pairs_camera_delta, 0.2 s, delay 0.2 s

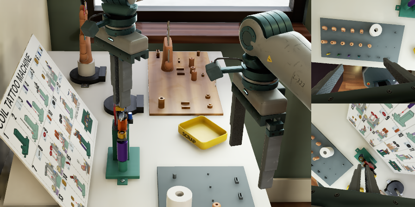R -75 -9 1151, -1 86 51, -65 -39 65, 12. L 180 107 992, -1 86 50, -26 -49 83, 128. Base. Camera 767, 1 -86 -50

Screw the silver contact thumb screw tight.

R: position x=-1 y=+0 z=+0 rotation rx=+0.5 ry=-48.4 rz=-28.3 grip=+15 | L: position x=+0 y=+0 z=+0 | base forward=+0 left=+0 turn_left=+0.0
